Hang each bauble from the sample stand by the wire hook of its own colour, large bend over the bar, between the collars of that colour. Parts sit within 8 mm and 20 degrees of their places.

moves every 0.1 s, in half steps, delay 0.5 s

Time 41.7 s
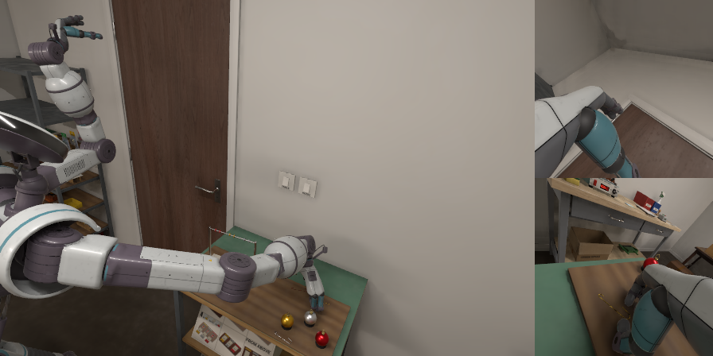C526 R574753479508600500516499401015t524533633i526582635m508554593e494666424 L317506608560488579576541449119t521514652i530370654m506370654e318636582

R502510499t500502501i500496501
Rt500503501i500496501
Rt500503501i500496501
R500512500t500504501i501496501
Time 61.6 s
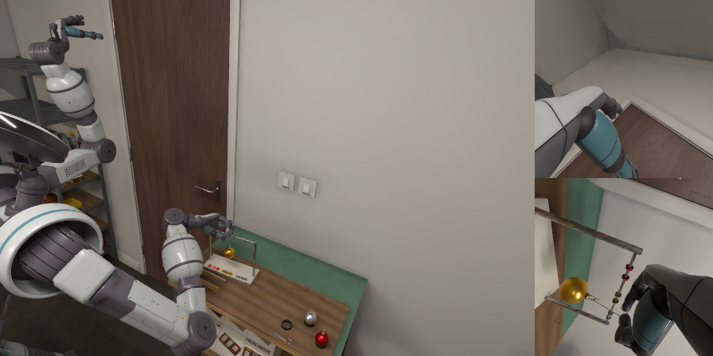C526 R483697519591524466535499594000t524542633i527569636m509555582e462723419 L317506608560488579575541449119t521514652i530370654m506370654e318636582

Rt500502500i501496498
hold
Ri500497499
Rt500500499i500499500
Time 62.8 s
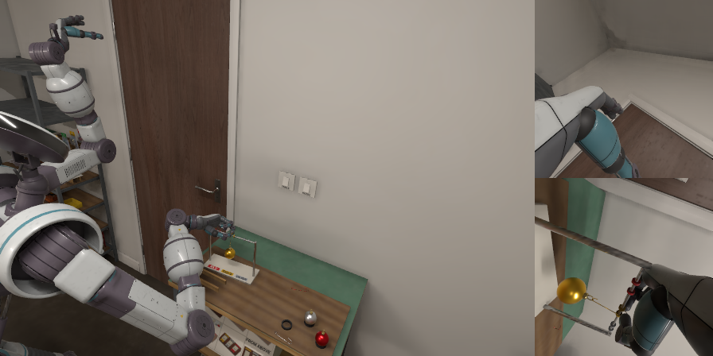C526 R483700522591524466535499594001t524542633i527571636m509555582e461724419 L317506608560488579575541449119t521514652i530370654m506370654e318636582

Rt500498500m500500506
Rt500501500m500500504
hold
R500502500
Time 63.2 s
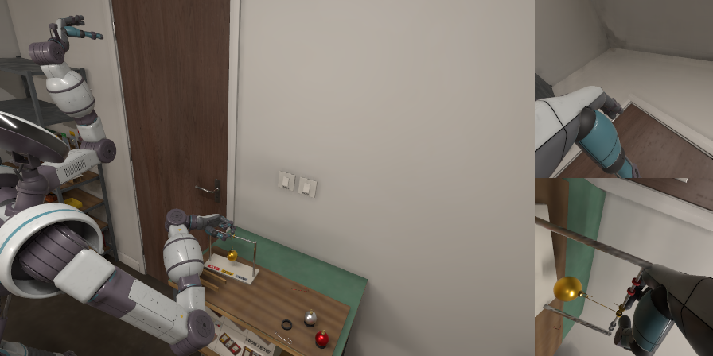C526 R483700522591524466535499594010t524536633i526578635m509554584e461724419 L317506608560488579575541449119t521514652i530370654m506370654e318636582

Rm500500501
R500504500
R500504500
R500506500
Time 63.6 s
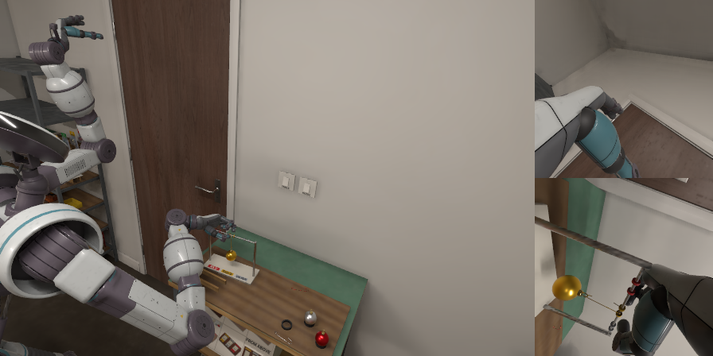C526 R483700522591524466535499594016t524532633i525584635m509554591e461724419 L317506608560488579575541449119t521514652i530370654m506370654e318636582

hold
R500504500
hold
hold
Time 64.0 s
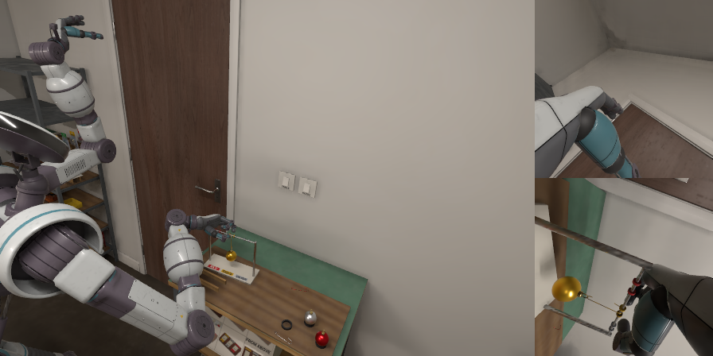C526 R483701522591524466535499594016t524533633i525584635m509554593e461724419 L317506608560488579575541449119t521514652i530370654m506370654e318636582

hold
hold
hold
hold
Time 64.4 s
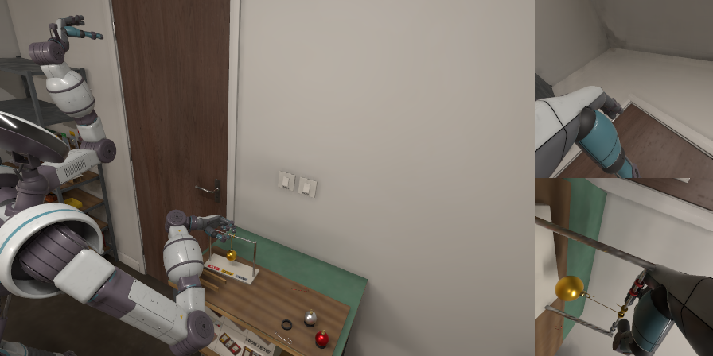C526 R483702522591524466535499594016t524533633i525584635m509554593e460725418 L317506608560488579575541449119t521514652i530370654m506370654e318636582

R505476497
R515456487e522480500
R540456463501498504500e534470468
R566472441500498507500e539468428
R582482425500498507500e539464404
R585490421501496509500e537460393
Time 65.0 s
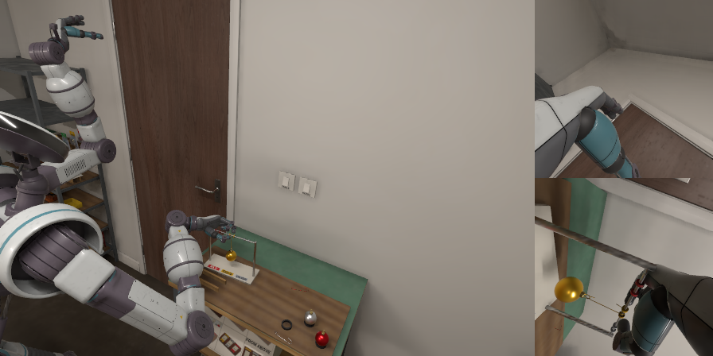C526 R483702522591524466535499594016t524533633i525584635m509554593e461724419 L317506608560488579575541449119t521514652i530370654m506370654e318636582

R582496421502496513500e531454385
R581500419501494516500
R580508418501494519500
R577518417500492522500
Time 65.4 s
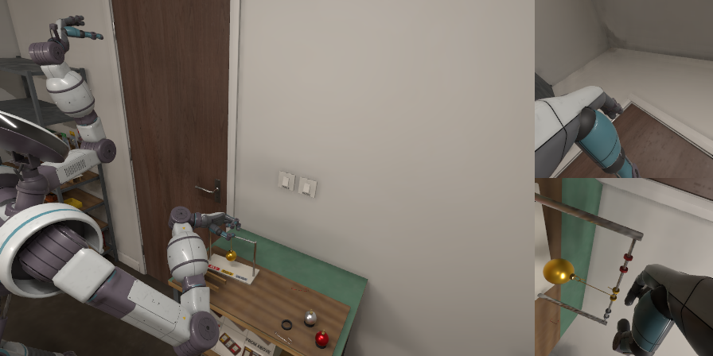C526 R491694516591526467534500594016t524533633i525584635m509554593e466720412 L317506609560488579575541449119t521514652i530370654m506370654e318636582

R574522417502490525500
R571526419503490529500
R564530423503490529500
R556528433503490529500e486440408
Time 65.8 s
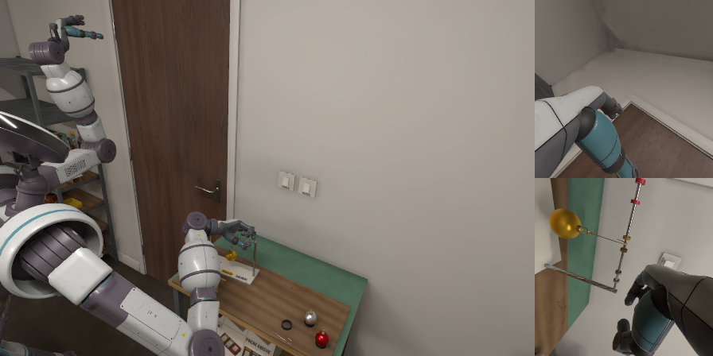C526 R510693497589535471530503595016t524533633i525584635m509554593e474707382 L317506608560488579575541449119t521514652i530370654m506370654e318636582

R551528437502488532500e471478428
R555532434502488535500e467490440
R556532433502488535500e471488450
R551534437501488538500
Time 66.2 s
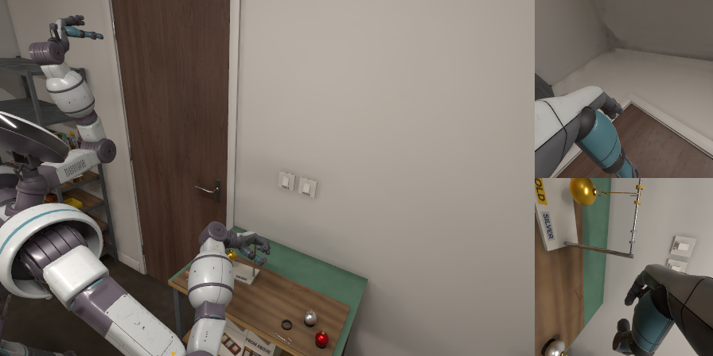C526 R525699481583551477523507597016t524533633i525584635m509554593e475689356 L317506608560488579575541449119t521514652i530370654m506370654e318636582

R546536443501486538500
R542534448503486537500
R535538452503488537500
R531540457501488538500
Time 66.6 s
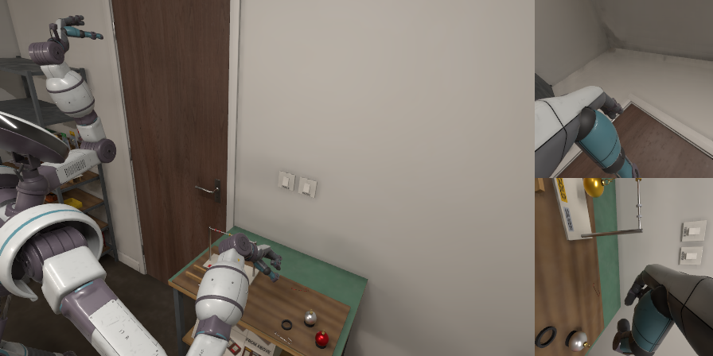C526 R534705470572567483514510599016t524533633i525584635m509554593e471686345 L317506608560488579575541449119t521514652i530370654m506370654e318636582

R526542461501488538500
R521546464501486538500
R518550469503486537500
R515552473501488538500
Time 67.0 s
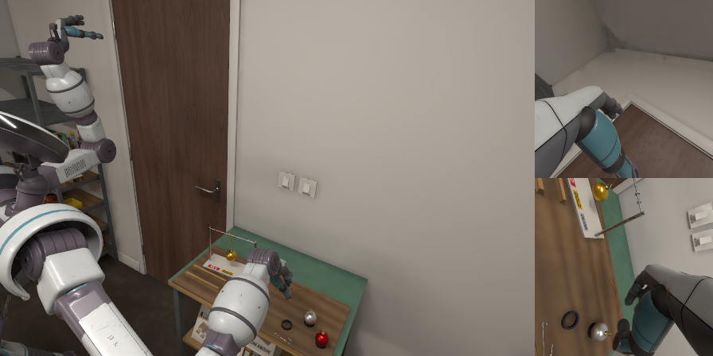C526 R544714457551585492500510599016t524533633i525584635m509554593e467682338 L317506608560488579575541449119t521514652i530370654m506370654e318636582

R509554474500488536500
R505554479502488535500
R500552486502488532500
R498542489501490526500
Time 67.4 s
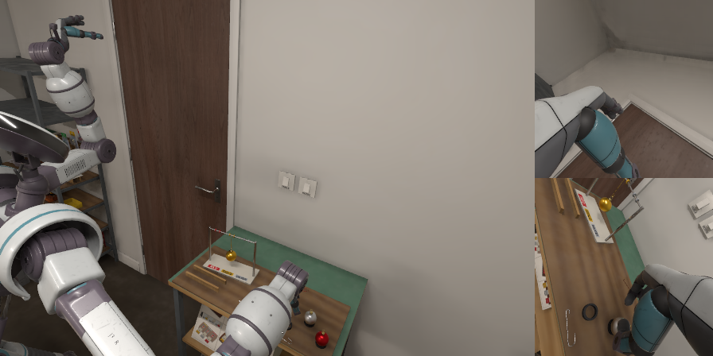C526 R548723449527596496487507599016t524533633i525584635m509554593e470680340 L317506608560488579575541449119t521514652i530370654m506370654e318636582

R498528494498494516500
hold
R499502498499500503500
hold
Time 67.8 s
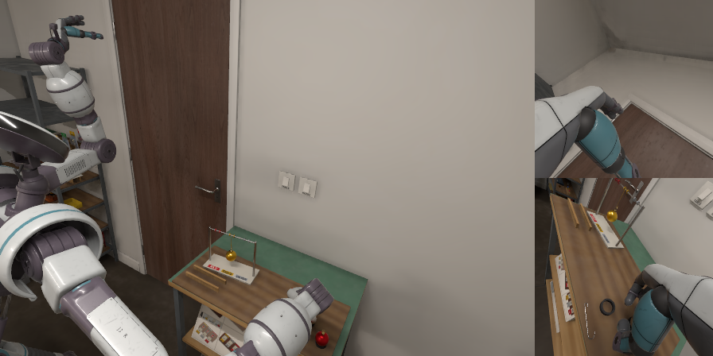C526 R549734444502600499478501597016t524533633i525584635m509554593e475682348 L317506608560488579575541449119t521514652i530370654m506370654e318636582

R500500500500500500500
R493504497
R478510493
R461518485
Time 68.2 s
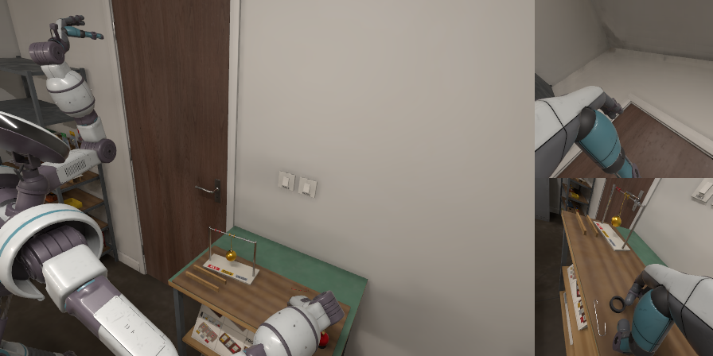C526 R549739442492600499474499597016t524533633i525584635m509554593e476684352 L317506608560488579575541449119t521514652i530370654m506370654e318636582

R449524481499502498500
R453530484
R470538491
R489540498
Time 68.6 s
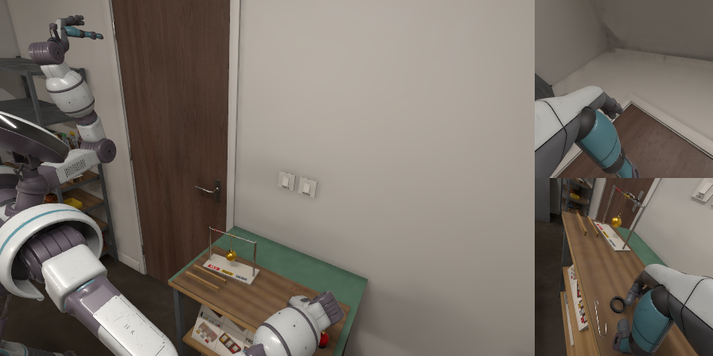C526 R548740442492600499474499597016t524533633i525584635m509554593e475684350 L317506608560488579575541449119t521514652i530370654m506370654e318636582

R497534499
R500522500
hold
hold
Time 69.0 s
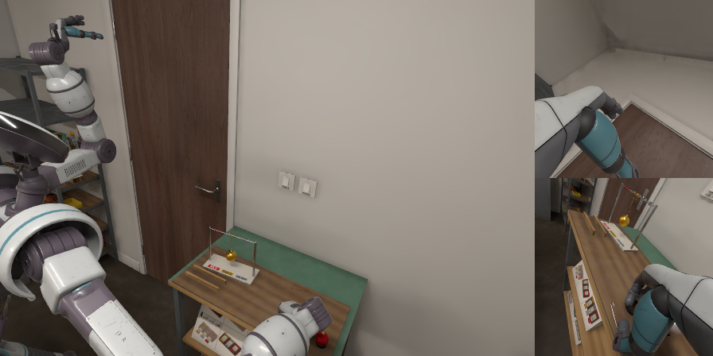C526 R538745439493600499475499597016t524533633i525584635m509554593e469687343 L317506608560488579575541449119t521514652i530370654m506370654e318636582

hold
hold
hold
R500506500
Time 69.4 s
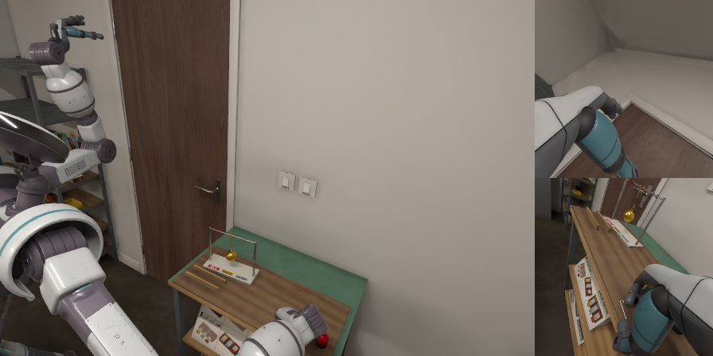C526 R538751439492600499475499597016t524533633i526583635m509554593e468689344 L318506608560488579575541449119t521514652i530370654m506370654e318636582

hold
hold
hold
R500508500
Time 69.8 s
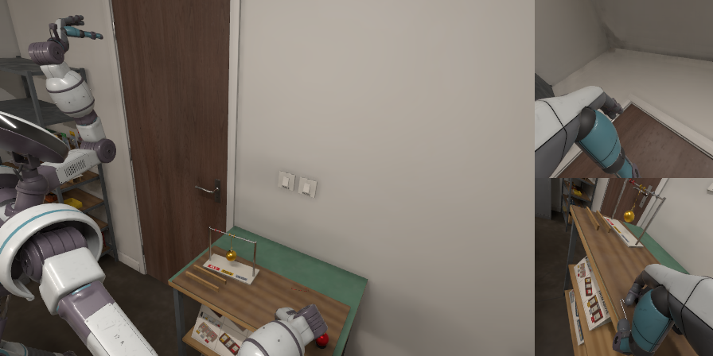C526 R537751439492600499475499597016t524533633i526583635m509554593e468689344 L317506608560488579575541449119t521514652i530370654m506370654e318636582

Ri500501501
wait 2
Rt500503501i500498501
Rt500505500i500496500
Ri500495500
Ri500496500
R502506499i500496501
Rt500501501i500496501
Rt500502501i500496501
R500508500t500503501i500496501
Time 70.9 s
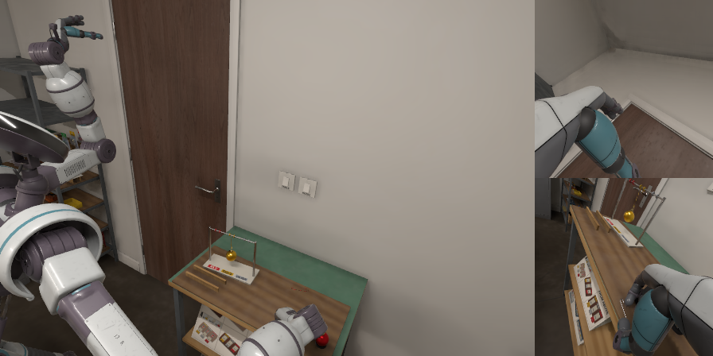C526 R537751439492600499475499597011t524536633i526581635m509554593e468689344 L317506608560488579575541449119t521514652i530370654m506370654e318636582

Rt500503500i501496500
Rt500503500i501495500
Rt500503500
Rt500503501i500496501
